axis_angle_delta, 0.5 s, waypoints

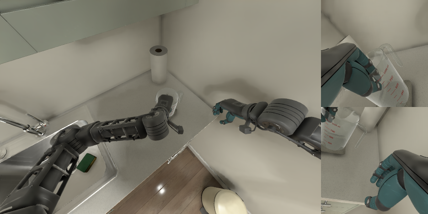R 490 -225 1076, 0 0 -100, 91 42 0, 30, tips 15 24 124, 21 69 125, 4 69 125, -13 70 122. L 522 14 1053, 33 -2 -94, -94 9 -33, 0, tips 16 -39 124, 22 -54 126, 5 -52 124, -12 -53 122. Base. Head 8 58. Camera 228 10 1526, 52 7 -85, 14 -99 0

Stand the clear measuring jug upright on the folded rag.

right position: 0.0 0.0 0.0; gripper: 3.1; thumb: 0.0 0.0 0.0; index: 0.0 0.1 0.0; middle: 0.0 0.0 0.0; ring: 0.0 -0.1 0.0
left position: 0.0 0.0 0.0; rotation: -0.04 -0.98 0.19 0.1; gripper: 1.6; thumb: 0.0 1.3 0.0; index: 0.0 -1.2 0.0; middle: 0.0 -1.1 0.0; ring: 0.0 -1.0 -0.1
base: 0.0 0.0 0.0
